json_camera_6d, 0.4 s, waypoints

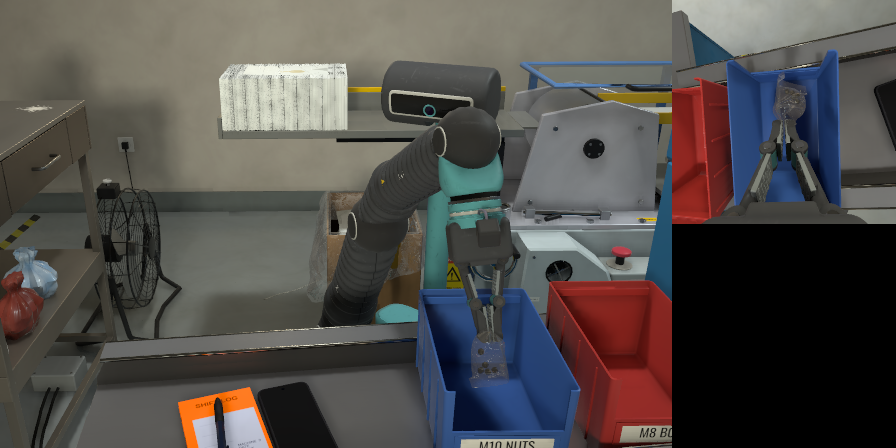R 186 128 811, 11 99 -1, -99 11 4, 2. Camera 576, 0 -92 -39
{"arm": {"position": [0.186, 0.128, 0.811], "rotation": [-0.044, -0.003, -0.999, -0.993, 0.114, 0.043], "gripper": 0.002}}

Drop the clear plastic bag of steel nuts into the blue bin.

{"arm": {"position": [0.189, 0.195, 0.841], "rotation": [-0.027, 0.244, -0.969, -0.999, 0.038, 0.038], "gripper": 0.006}}
